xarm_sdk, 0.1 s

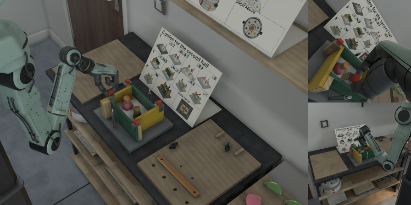R 475 17 210, -4 -27 -96, 96 -28 4, 8, tips 20 36 149, 21 72 150, 8 54 76, -13 51 67. Camera -315 -942 1434, 51 46 -73, 67 -75 0
arm.set_servo_cartesian([475.1, 17.1, 209.7, 177.6, 15.7, 73.3])
arm.set_gripper_position(56)
arm.move_thumb(19.5, 36.4, 148.5)
arm.move_index(21.1, 72.5, 150.0)
arm.move_middle(7.9, 53.7, 76.1)
arm.move_ring(-13.3, 50.8, 67.5)

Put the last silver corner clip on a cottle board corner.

arm.set_servo_cartesian([468.8, 51.3, 197.0, 178.0, 14.9, 77.6])
arm.set_gripper_position(0)
arm.move_thumb(20.5, 46.6, 145.5)
arm.move_index(22.1, 63.5, 147.3)
arm.move_middle(7.9, 53.7, 76.0)
arm.move_ring(-13.2, 50.9, 67.4)
